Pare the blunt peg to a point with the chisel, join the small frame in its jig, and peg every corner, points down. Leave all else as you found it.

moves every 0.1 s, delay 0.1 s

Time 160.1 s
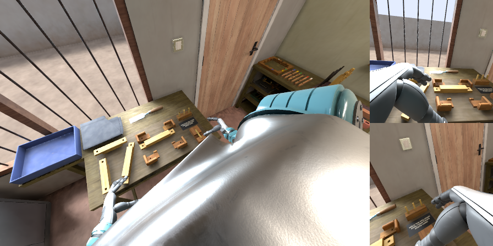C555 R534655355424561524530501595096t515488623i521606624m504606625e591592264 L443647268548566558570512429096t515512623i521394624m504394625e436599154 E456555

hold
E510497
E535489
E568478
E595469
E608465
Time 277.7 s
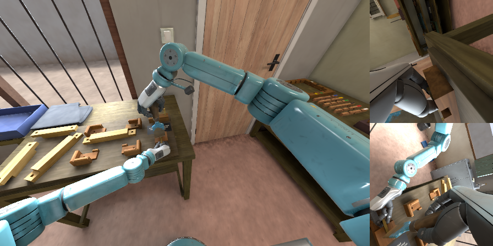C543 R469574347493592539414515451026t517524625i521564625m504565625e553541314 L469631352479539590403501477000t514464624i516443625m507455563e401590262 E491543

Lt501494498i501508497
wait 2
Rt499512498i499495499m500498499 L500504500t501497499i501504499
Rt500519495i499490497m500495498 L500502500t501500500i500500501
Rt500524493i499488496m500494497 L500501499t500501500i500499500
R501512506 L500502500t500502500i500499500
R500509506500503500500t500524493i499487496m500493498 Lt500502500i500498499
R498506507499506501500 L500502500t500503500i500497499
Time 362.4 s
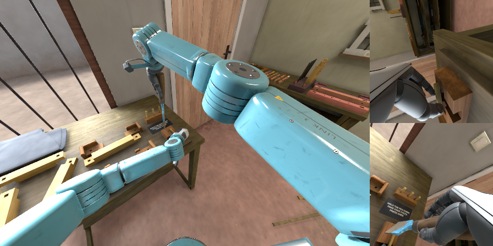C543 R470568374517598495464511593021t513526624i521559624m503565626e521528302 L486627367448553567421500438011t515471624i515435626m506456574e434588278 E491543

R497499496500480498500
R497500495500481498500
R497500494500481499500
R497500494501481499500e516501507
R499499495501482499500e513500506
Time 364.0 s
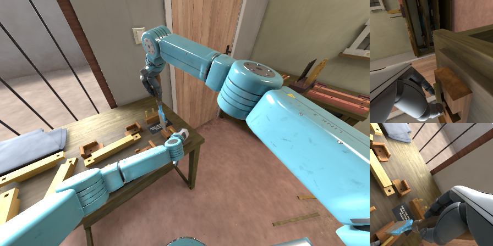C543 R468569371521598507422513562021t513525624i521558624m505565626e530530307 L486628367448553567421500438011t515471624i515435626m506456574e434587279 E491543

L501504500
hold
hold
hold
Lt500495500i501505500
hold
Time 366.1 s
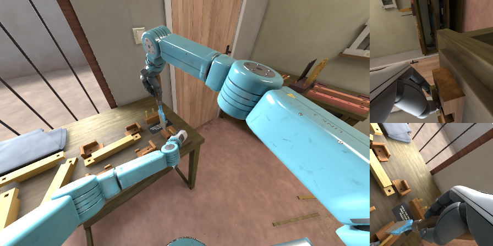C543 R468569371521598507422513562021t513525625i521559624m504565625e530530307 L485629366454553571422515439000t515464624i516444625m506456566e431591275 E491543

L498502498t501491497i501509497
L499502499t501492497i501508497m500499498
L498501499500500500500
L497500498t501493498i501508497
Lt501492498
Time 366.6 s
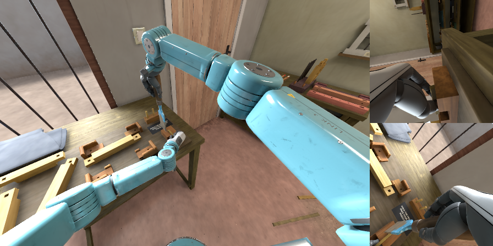C543 R468569371521598507422513562021t514526624i521559624m504565625e530530307 L483630365458552575423524440000t515464623i516444625m507455563e429594272 E491543

L499500499498500503500t501491498i501509497
L500501500493500509500
L501501501490500513500
L501502501490500513500t501493498
L501502501492500509500t501495498i501508497
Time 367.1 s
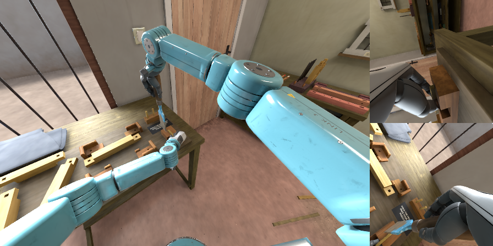C543 R468569371521598507422513562021t514526624i521559624m504565625e530530307 L483630365451553570421508439000t515463624i516443625m507455563e430591274 E491543

Rt501523493 Lt501496499i501506498
L500500500499500501500t501497499i501505498
Li501506498
Lt501496499
Li501506498
Lt500499500i500502500
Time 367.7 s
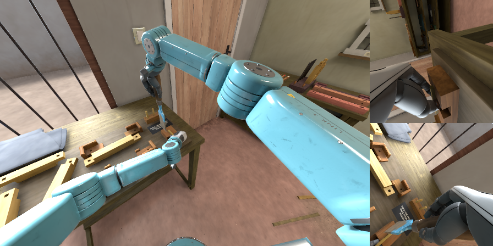C543 R468569371521598507422513562021t514526624i521559624m504565625e530530307 L483631365448553567421500439000t515464624i516443625m507455563e432589277 E491543

Lt500501500i500499500
Li500499500
Lt500502500i500498500
Lt500503500i500497500
Lt500506500i499495500m500500502
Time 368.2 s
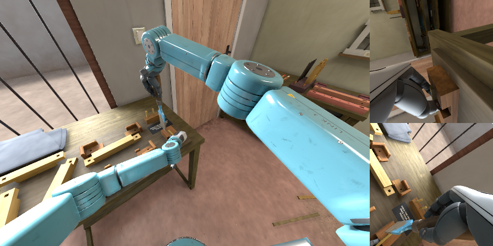C543 R468569371521598507422513562021t514526624i521559624m504565625e530530307 L483631365448553567421500439002t515465624i516441625m507455563e432589277 E491543

Lt500507501i499495500m500499504
Lt500507501i499496500m500500505
Lt501506501m500501507
Lt501506501
L500496499m500501504
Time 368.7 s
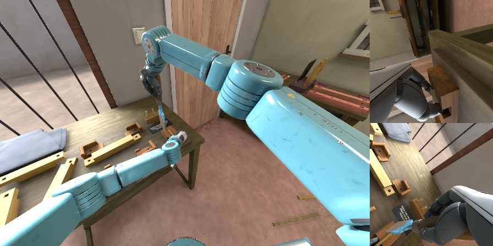C543 R468569371521598507422513562021t514526624i521559624m504565625e530530307 L484631365448553567421500439011t515472624i515435625m507456570e432589277 E491543

L501492498m500500503
L502490497t500499500
L503490497t499497499e497496504
Rt500523493m501488494 L502491496501499501500
L501492494503499503500t500498500
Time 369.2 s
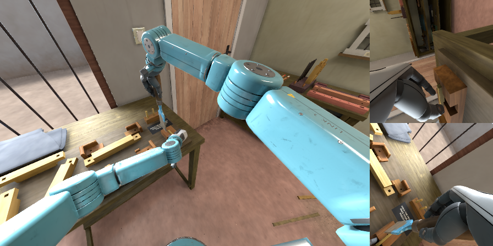C543 R468568371521598507422513562021t514526624i521559624m504565625e530530307 L484626364448553567421500439013t515473624i515435625m507456574e431588277 E491543

L500492493504500503500
L499492493504500503500
L499493493504500503500
L500493493504500503500
L500493493504500503500
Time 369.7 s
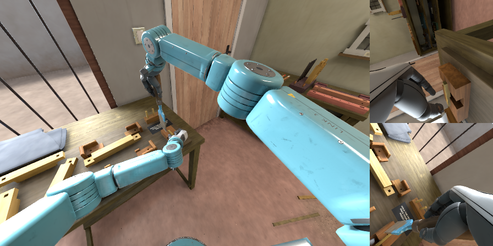C543 R468568371521598507422513562021t513526624i521559624m505565625e530530307 L484622361445545570421500438011t515472625i515435625m507456574e429588277 E491543

L500493494503500503500
L500496496502500502500
hold
hold
hold
R500501499500501499500 L498494501
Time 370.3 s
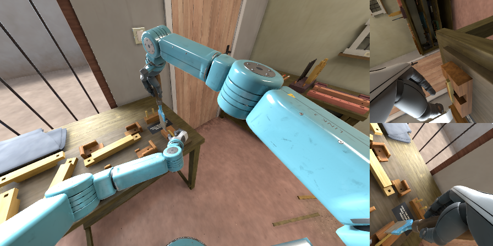C543 R468568371521598507422513562021t513526624i521559624m505565625e530530307 L484620359444541572421500438011t515472625i515435625m507456574e428589276 E491543

R501503498501503499500 L497489502
R501505497501504499500 L496487502
R502504498501504499500 L496488502
R502504498501504499500 L496487502
R501505498501504499500 L495486502
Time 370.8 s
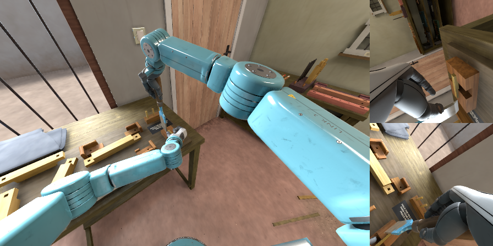C543 R468571370523597506426513565021t513526624i521559624m505565625e532531308 L482615359444541572421500438011t515472625i515435625m507456574e426587277 E491543

R501506498 L496487502
R500507499 L496488502
L498493501
L499497501
R500500499t503523493
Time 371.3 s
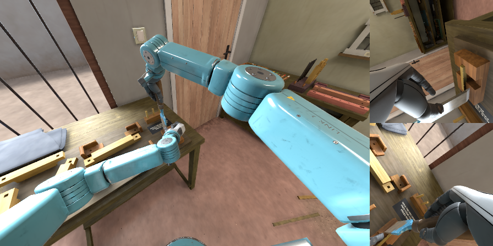C543 R469574370524597506428513568021t512526624i521559624m505565625e533532308 L480609361444541572421500438011t515472625i515435625m507456574e424585278 E491543

hold
hold
L497500503
L494500506
L493499508e496494503
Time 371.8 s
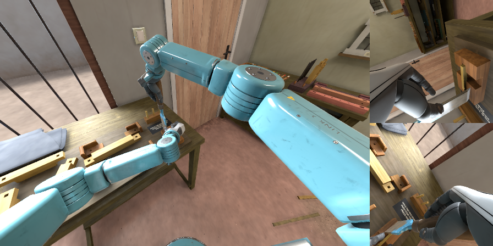C543 R469574369524597507428513568021t513526624i521559624m505565625e533532309 L480609361444541572421500438011t515472625i515435625m507456574e424585278 E491543

L493499508
L493500508
L493501508
L493500508
L493500508
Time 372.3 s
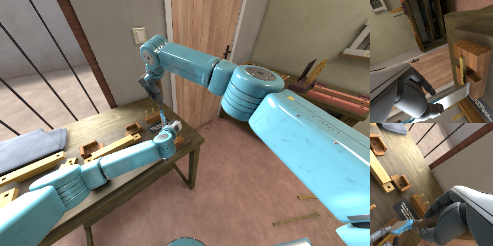C543 R469574369524597507428513568021t513526624i521559624m505565625e533532309 L476609365444541572421500438011t515472625i515435625m507456574e422583279 E491543

L495500505
hold
hold
hold
Lt500495500i501504500
hold
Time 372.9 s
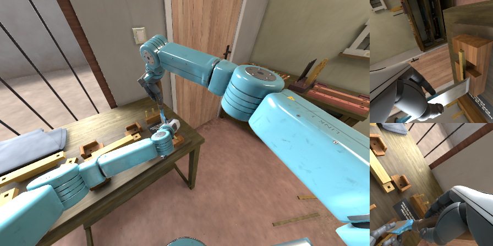C543 R469574369524597507428513568021t513526624i521559624m505565625e533532309 L474609368444541572421500438011t515472625i515435625m507456574e421583280 E491543

Lt500495500i501504500
Lt500495500i500504500
Lt500495500i500504500
Lt500495500i500504500
Lt499495500i500505500
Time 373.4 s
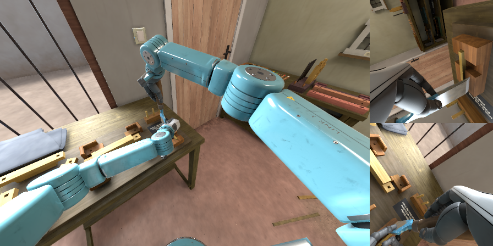C543 R469574369524597507428513568021t513526624i521559624m505565625e533532309 L474609368444541572421500438000t516464625i516441625m507456574e422583280 E491543

Li500505500
Lt500498499i500503500
Lt501491497i501508497m500500499
Lt502482493i503516493m500500497
Lt503477490i504521490
Lm500500497
Lt503477491m500500497
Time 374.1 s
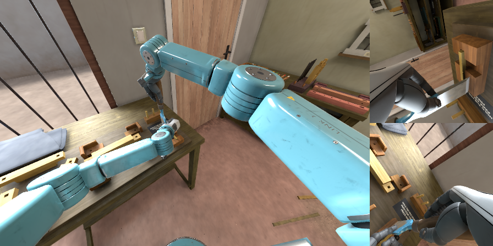C543 R469574369524597507428513568021t513526624i521559624m505565625e533532308 L474609368444541572421500438000t516461624i517445625m507456571e422583280 E491543

Lt502478491m500500497
Lm500500497
hold
Lm500500497
hold
L500502500m500500497
L500504500
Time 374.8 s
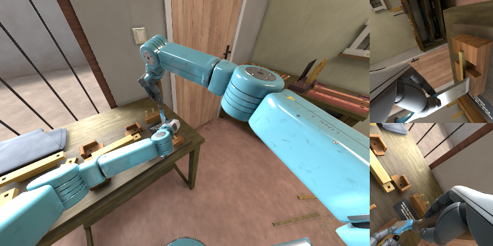C543 R469574369524597507428513568021t513526624i521559624m505565625e533532309 L474609368444541572421500438000t516461624i517445625m507456565e421583280 E491543

L500505500
L500506500m500499499
hold
hold
Rt503518495i499494498m500490496
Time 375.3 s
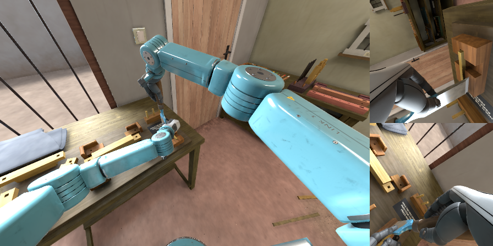C543 R469574370524597507428513568021t513526624i521559624m505565625e533532309 L474610368444540572421501438000t514460624i516445625m507455563e422583280 E491543

Rt501506499i500498500m500497499
Rt500499500i500501500m500501500
R500499501t500499500i500501500 Lt505478491
R500497501t500498500i500502500m500502500
R500494500t500498500i500502500m500502500
R501493500t501495499i500508500m500505499
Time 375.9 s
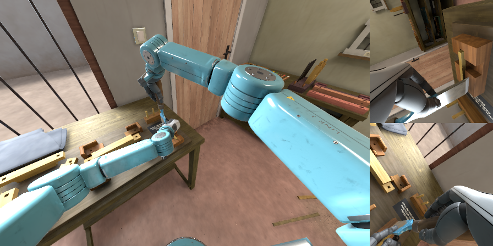C543 R469573370524597507428513568026t513523625i522561624m504568625e533532309 L474609368444540572421501438000t515460624i516445625m507455563e422583280 E491543

R501493501t501496500i500510501m500507500
R501495502499502503500t502498500i500509501m500506500
R502497502499503505500m500502500
R503499502499504506500i500503500m500499500
R503500502499504506500t501501500m500498500
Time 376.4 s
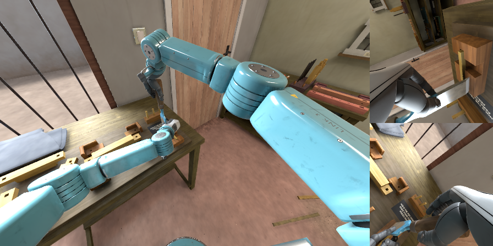C543 R469570370520598505429511570039t514519624i522571625m504575625e535531309 L474610368444540572421501438000t515460624i516445625m507455563e422583280 E491543

R503499503499504506500 L500505499
R502499503499504506500
R502499503499504506500
R502499502499504505500
R502499502499503503500
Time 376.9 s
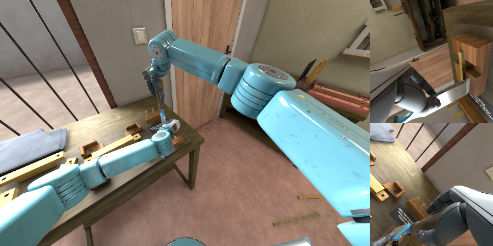C543 R470570371510599503434505575038t515520624i522573625m504574625e540532311 L474609368444540572421501438000t515460624i516445625m507455563e422583280 E491543

Re502496500
hold
hold
hold
hold
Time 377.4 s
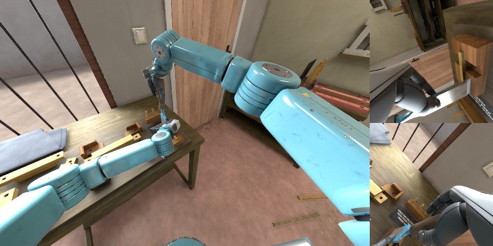C543 R470569371507600502435504576038t515520624i522573625m504574625e541531311 L474609368444540572421501438000t514460624i516445625m507455563e422583280 E491543

Lt506478491
R500501501
hold
hold
hold
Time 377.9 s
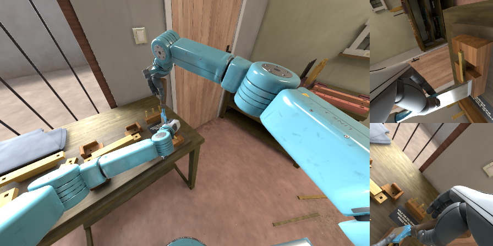C543 R471570371508600502435504576038t515520624i522573625m504574625e541531311 L475609368444540572421501438000t514460624i517445625m507455563e422583280 E491543

R502501502499499502500
R505501504498499503500
R507501506497499504500
R506501506497499504500 Lt507479491
R505501505497499504500
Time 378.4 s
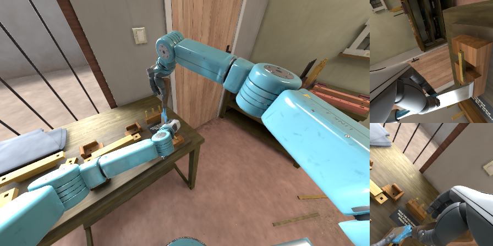C543 R472570372504600499434503575038t515520624i522573625m504574625e543533311 L475610368444540572421501439000t514459624i517444626m507455563e422583279 E491543

R505501505497499504500
R504501504
R502500501499500501500
R500500500
hold
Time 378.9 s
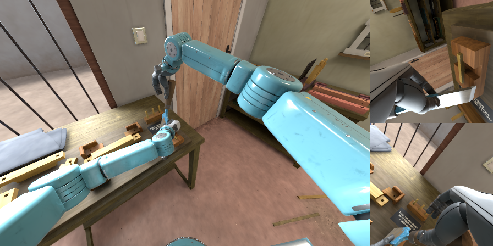C543 R474570374499600495433503574038t515520624i522573625m504574625e545534312 L475611367444541572421500438000t515459624i517444626m507455563e422583279 E491543

hold
R505503503498500502500t500498500i499502500m500501500
R510506507495499504500
R513508510494499506500
R512507509494499506500i500501500m499501500
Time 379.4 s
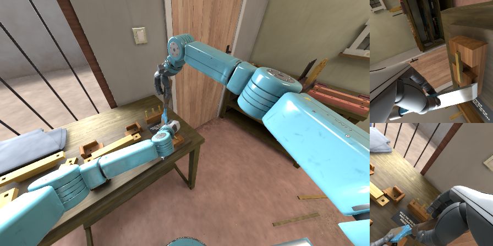C543 R476571375496600492433503574040t515519624i521575625m504575625e545535312 L474611367444541572421500438000t515459624i517444626m507455563e422583279 E491543

R508505506 Lt508480491i503522490
hold
hold
Rm501499500
hold
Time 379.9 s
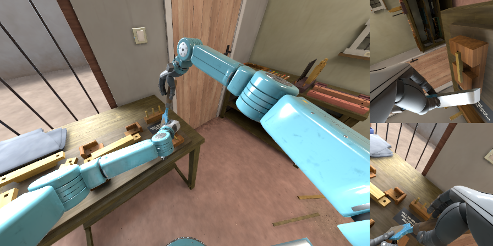C543 R479573378491599486432504573042t515519624i521575625m504576626e545536312 L474611367444541572421500438000t514460624i517445625m507455563e422583279 E491543

hold
hold
R500499499
Rm500499499
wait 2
R500493497501500500500 L500493499502500500500
R499487495502500499500m499500501 L501488498503500499500t510479491
R498484489505501497500 L502486497506501497500
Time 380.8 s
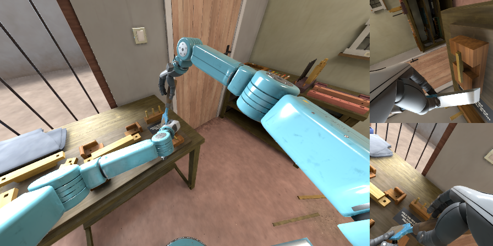C543 R479572377491599487432503573041t515519624i521575625m505575625e546536312 L474610367444541572421500438000t514460624i517445625m507455563e422583279 E491543

R497485483509501496500 L503488495509501496500
R497489479511502495500 L503491494511501495500
R496493476512502495500 L503495494513501495500
R495497475512501495500m501500499e517490500 L502499494514502495500
R495500475512501495500e514490499 L503501494513502494500
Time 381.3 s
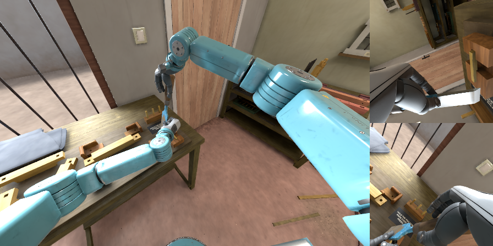C543 R478566369498600503434496575042t515519624i521575625m504575626e555533313 L476605366448532579421515441000t515460624i517445625m507455563e420586276 E491543

R496501478511501495500e509495499 L503501495512501495500
R497502482509501496500e503498500 L503500496510501496500
R497501487506501497500e502497499 L502500497507501497500
R498500491504501498500 L501499497505501498500
R499500495503500499500
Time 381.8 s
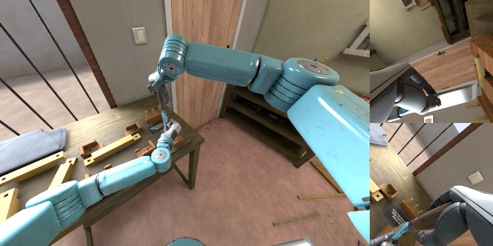C543 R476566360506598521435488575042t515519624i521576625m505575625e560530313 L477605364452521585421532447000t517460624i517445625m507455563e420591271 E491543

hold
Lt498481492
L501499500501500500500t486483493i503515492
hold
hold
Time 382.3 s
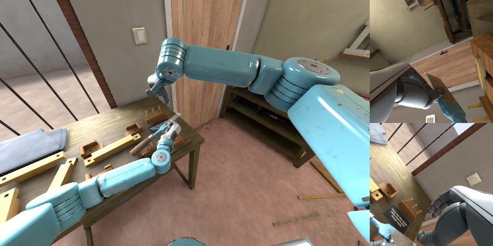C543 R476566359507597524435486575042t515519624i521576625m505575625e560530313 L477605363453520586421534449000t536449619i518456621m507455563e420592271 E491543

R500500499 Lt483491497i502509496
R498501499499500500500t500494500i500506500m499506500
R496503498498501500500 L500499499501499501500
R491508496496501501500 L500499499503498502500
R486513494494502502500 L500499499504498503500
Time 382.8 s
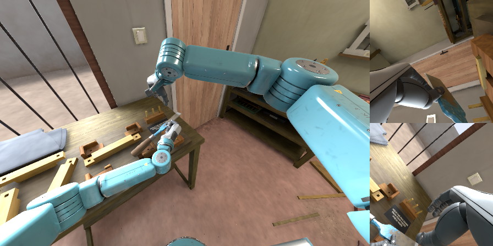C543 R475567359507597522435487575050t515515624i521580625m504580625e559530313 L477605363452519586422535449000t536449619i518455622m507455563e420592271 E491543

R481517492491503503500 L500499499505498503500
R476520491489503503500 L500499498506497503500
R474522490489503503500 L500499498507497504500
R474523489489503504500 L501499498507497504500
R475523490489504504500 L501499498507496504500
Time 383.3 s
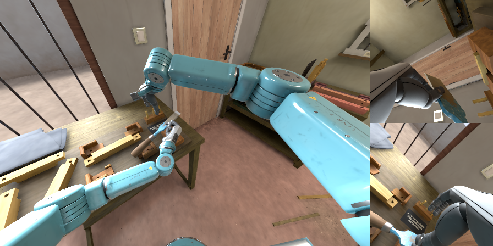C543 R464576354503600506439497579053t515513624i521581625m504581625e549536313 L477605363448508585422536449000t536449619i518455622m507455563e423594270 E491543

R475523490489504504500 L501499498507496504500
R476524490490503503500 L501499498507497503500
R479526491492502503500 L500499498507497503500
R484530493494501502500e485514495 L500499499506496504500
R489533495497501501500e489513496 L501499499506496504500
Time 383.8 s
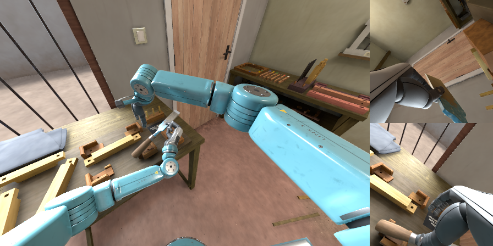C543 R452589348497599487444509582053t515513624i521581625m504581625e536544310 L477604362442494582423538448000t536448619i518455622m507455563e428595270 E491543

R493532496499501501500e493515497 L501499499506497503500
R496529496 L501498499505498502500
R498523497 L500499499503498502500
R499516499500500500500 L500499499502499502500
R499509500 L500499499502499501500
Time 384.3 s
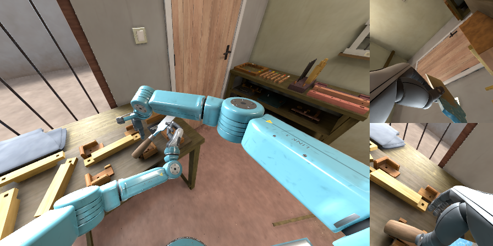C543 R448604346495599484444511582053t515513624i521581625m504581625e533551308 L477603361439484577424539448000t536448619i518455622m507455563e432596270 E491543

L500499500
R500501499
R500500499
hold
hold
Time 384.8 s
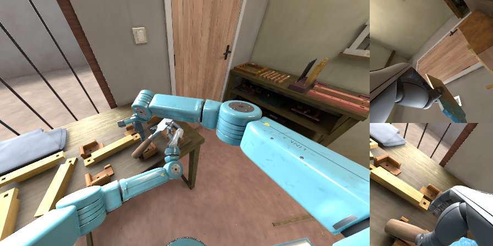C543 R448607346495599484444511582053t515513624i521581625m504581625e532552307 L477603361438483577425540448000t536448619i518454622m507455563e433596270 E491543

R500502499500499499500
R501506498501498498500
R502512495502497497500
R502516494502496496500
R502518495501496496500
R501517496501496496500
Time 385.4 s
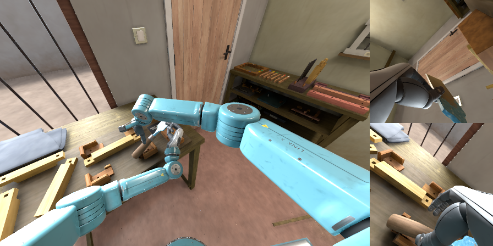C543 R448611344500599486442512580053t515513624i521581625m504581625e532554307 L477603361438483577425540448000t536448619i518454622m507455563e433596270 E491543

R501517497
R501516499501499499500
R501515500
R500513499
R500510499
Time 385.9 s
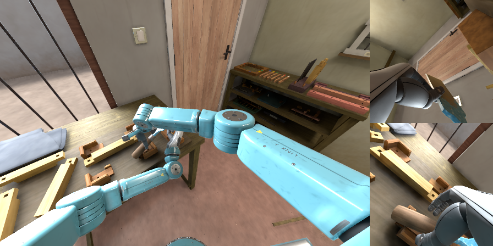C543 R449620343504599487439513578053t515513624i521581625m504581625e530558305 L477603361438483577425540448000t536448619i518454622m507455563e433596270 E491543

R500506500
R500503500
hold
hold
Rt500504500i500497500m500498500
Rt500506500i500495500m500496500
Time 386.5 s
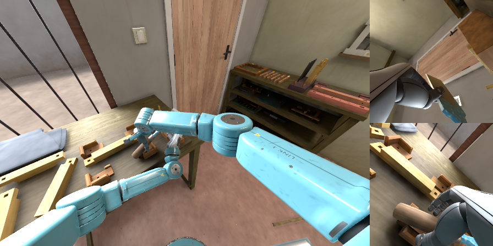C543 R449623343504599487439513578053t515513624i521581625m504581625e530560305 L477603361438483577425540448000t536448619i518454622m507455563e433596270 E491543

Rt500506500i500495500m500496500
Rt500505500i500495500m500496500
Rt500504500i500495500m500496500
Rt500504500i500495500m500496500
Rt500504500i500495500m500496500
